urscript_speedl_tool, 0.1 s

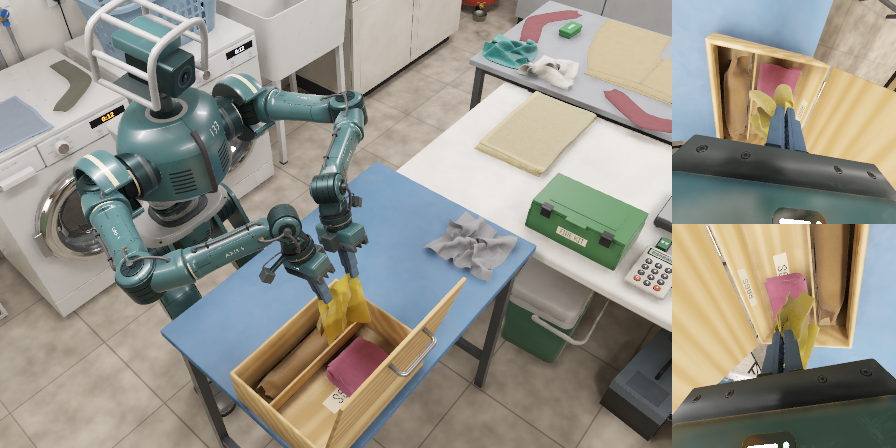R -61 1019 776, 34 92 -17, -69 37 62, 4. L -1 1020 845, 22 92 -32, 70 -37 -61, 2. Base. Camera 2084, -3 72 70, 100 4 0

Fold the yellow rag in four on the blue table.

speedl(in_tool([0.005, -0.030, 0.023, 0.10, 0.00, -0.01]), a=5) # right
rq_move(243) # right
speedl(in_tool([-0.003, 0.030, 0.024, -0.10, -0.01, 0.01]), a=5) # left
rq_move(243) # left
set_base([0.000, 0.000, 0.00])
